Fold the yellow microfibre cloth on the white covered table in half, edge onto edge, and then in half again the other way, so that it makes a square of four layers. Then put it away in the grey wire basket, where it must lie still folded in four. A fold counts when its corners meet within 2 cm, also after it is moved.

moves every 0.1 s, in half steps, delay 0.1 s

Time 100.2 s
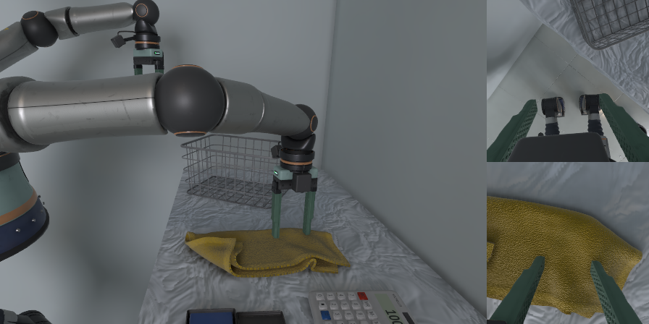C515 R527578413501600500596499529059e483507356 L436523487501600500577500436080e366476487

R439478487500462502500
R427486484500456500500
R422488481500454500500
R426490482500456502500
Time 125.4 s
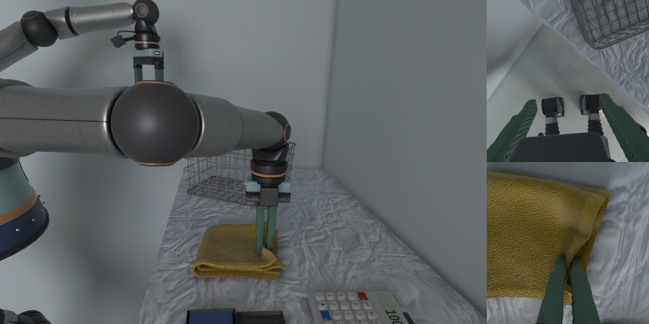C515 R513583400500600500600500503007e479512339 L436523487501600500577500436080e366476487

R506506501
R514510500500500500509
R516506500
R514500500500500500519
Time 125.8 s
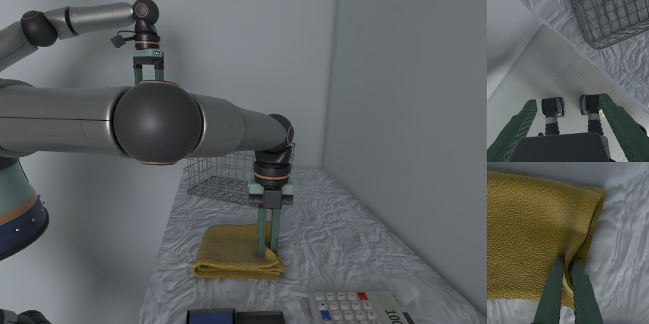C515 R516584400499600500600501503017e479512340 L436523487501600500577500436080e366476487

R514498500
R514496500500500498507
R508484501
R500470502500500500500
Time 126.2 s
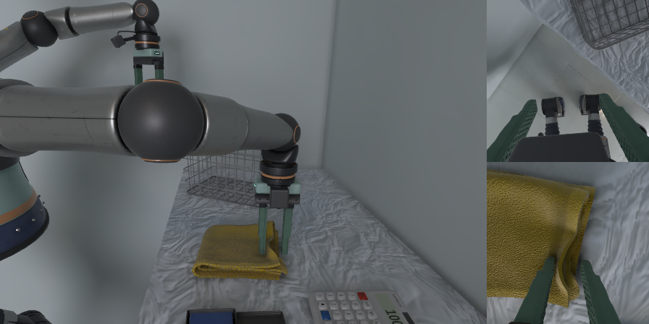C515 R518582400500600500600500503032e479512341 L436523487501600500577500436080e366476487

R494466499
R494470499
R496484500
R498494500500500500503
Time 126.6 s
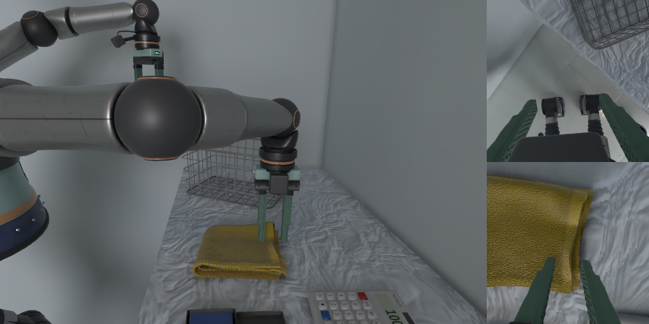C515 R517577400500600500600500503032e479511340 L436523487501600500577500436080e366476487

hold
hold
hold
hold
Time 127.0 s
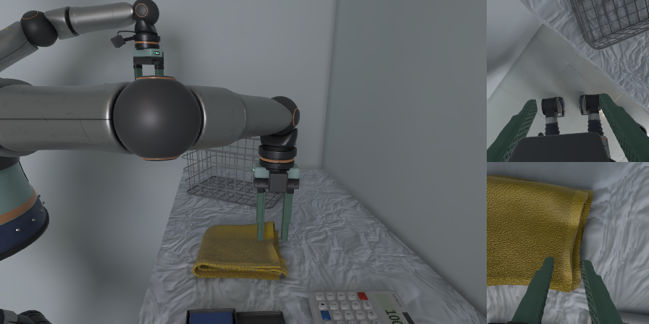C515 R517576400500600500600500503035e479511340 L436523487501600500577500436080e366476487

R502516500500500500493
R502530500500500500488
R500534500
R500530502500500500480
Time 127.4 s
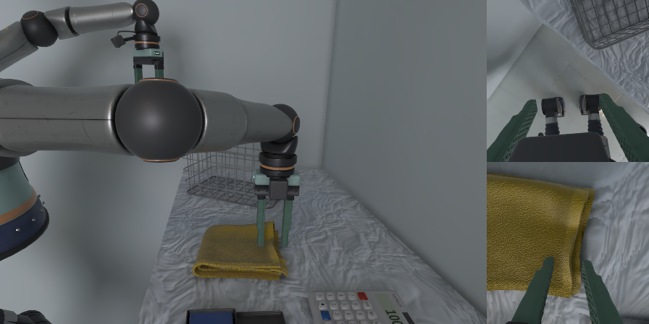C515 R517581400500600500600500503035e479512340 L436523487501600500577500436080e366476487

R496518502
R492506499500500500473
R490500499
R492500499
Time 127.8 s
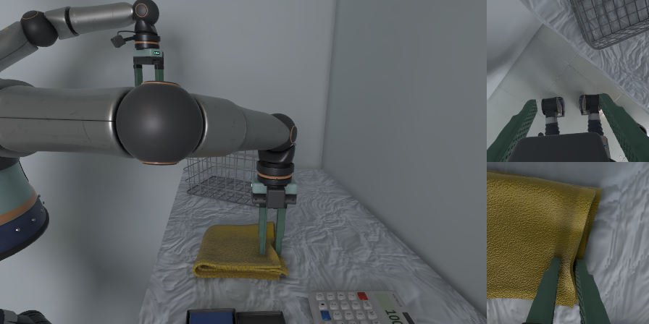C515 R516584400500600500600500503010e479513340 L436523487501600500577500436080e366476487

R494500499
R496500500500500500497
hold
hold
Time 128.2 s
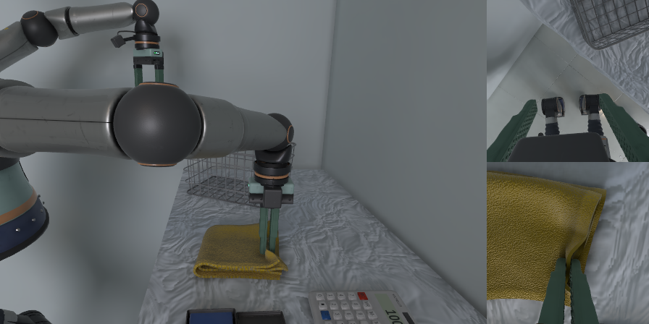C515 R515584400500600500600500503005e479513339 L436523487501600500577500436080e366476487

hold
hold
hold
hold
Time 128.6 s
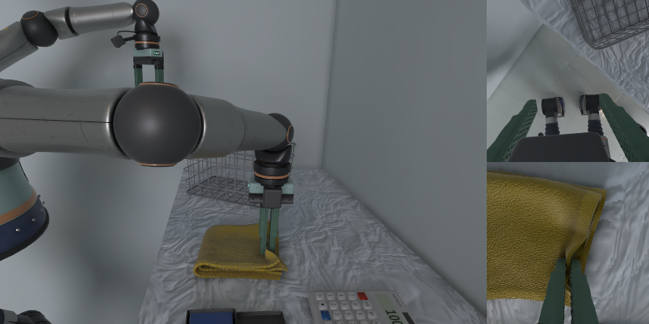C515 R515584400500600500600500503005e479513339 L436523487501600500577500436080e366476487

R506500501
R510500501
R512500501
R512500499500500500510
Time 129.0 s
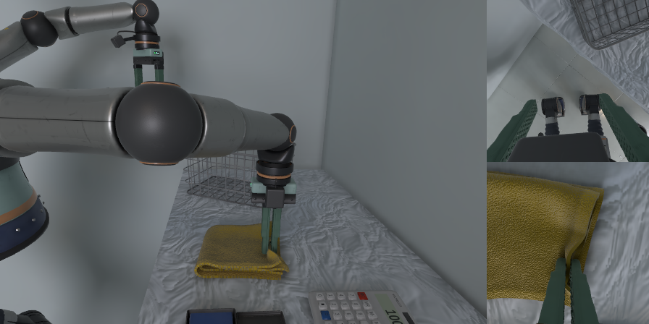C515 R517584400500600500600500503005e479512340 L436523487501600500577500436080e366476487

R508500499500500500509
hold
hold
R502500500500500500514
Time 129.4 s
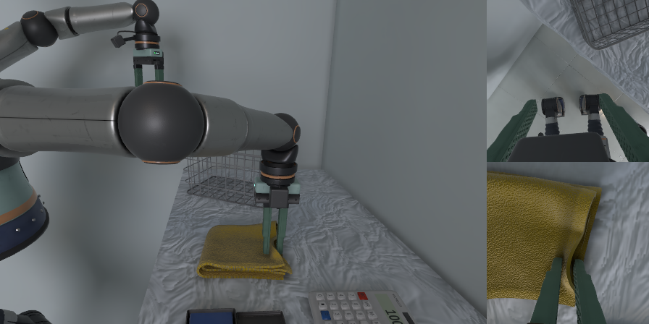C515 R518584400500600500600500503014e479512341 L436523487501600500577500436080e366476487

R512494501
R520488502500500500517
R514486504
R503486506500500498510
